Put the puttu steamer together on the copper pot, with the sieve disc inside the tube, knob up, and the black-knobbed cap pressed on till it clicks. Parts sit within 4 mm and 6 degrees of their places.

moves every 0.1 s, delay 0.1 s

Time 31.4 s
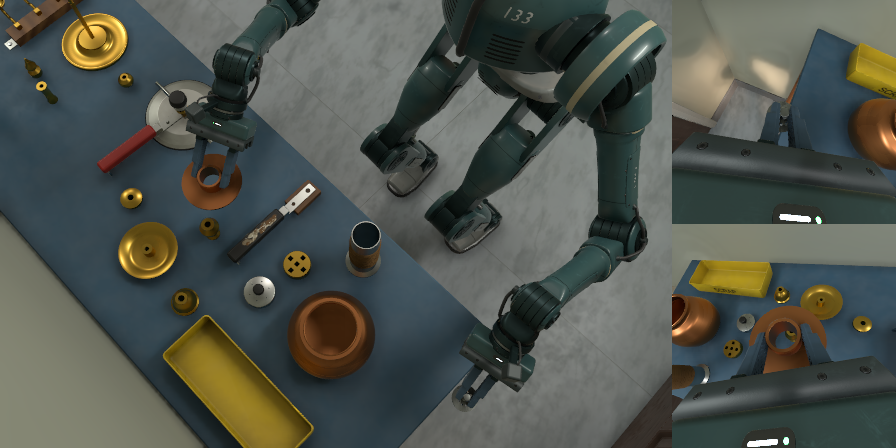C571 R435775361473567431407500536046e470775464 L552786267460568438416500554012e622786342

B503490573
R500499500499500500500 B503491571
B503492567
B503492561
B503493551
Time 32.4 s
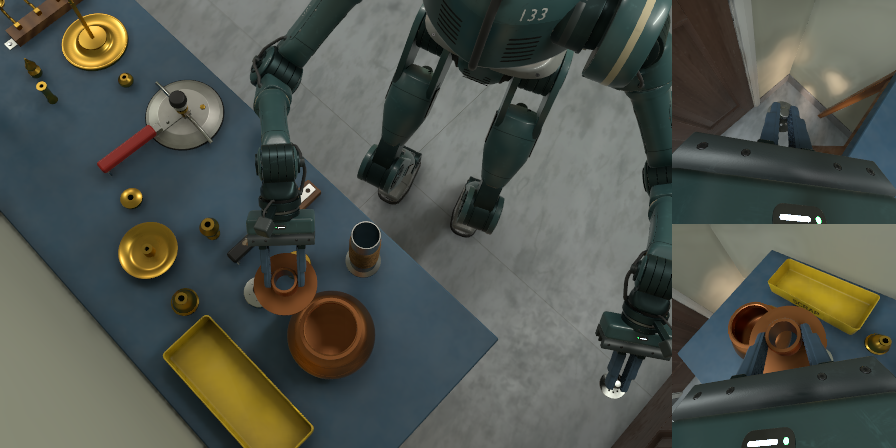C571 R470775316502567426400500498046e463775421 L614786273487568428402500518012e651786372

hold
hold
hold
R511503491
R522507482
R530510475
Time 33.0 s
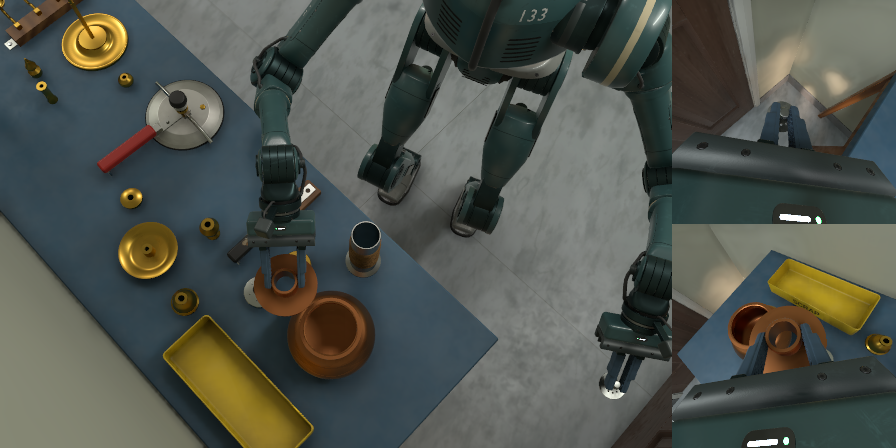C571 R470775316502567426400500498046e464775420 L613786273487568428402500518012e651786371

R533512472
R531512475
R524510480
R516511487
R509512493
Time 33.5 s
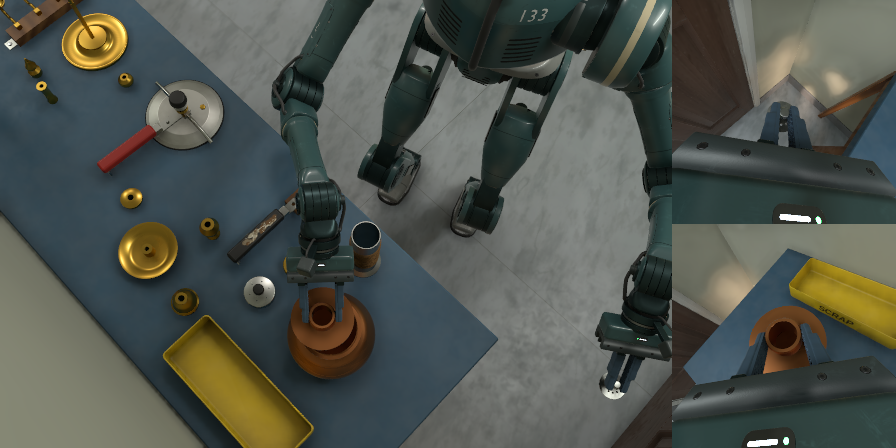C571 R487782301502567426400500498046e474775409 L613786273487568428402500518012e651786371

R504511497
R501509499
R500509500
R500508501
R500505500
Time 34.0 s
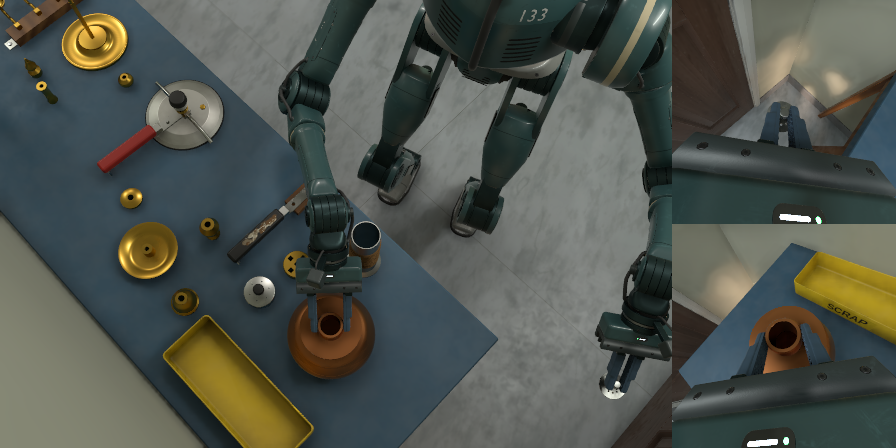C571 R489788299502567426400500498046e477777409 L613786273487568428402500518012e651786372

hold
hold
R500501500500500500510
R500500500500500500514
hold
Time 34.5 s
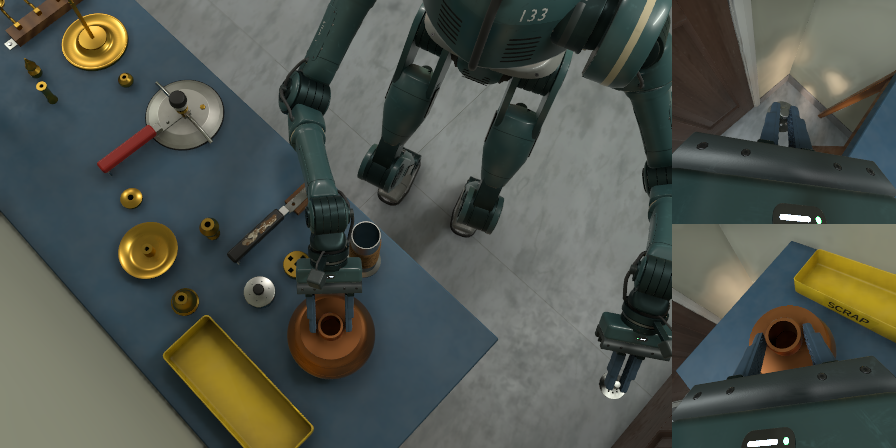C571 R490789299502567426400500498057e477777409 L613786273487568428402500518012e651786372

hold
hold
R499488504500500500510 L485498503500503500500
R496477509 L469497506500507500500
R484472515500503500500e491496503 L457496508500509500500
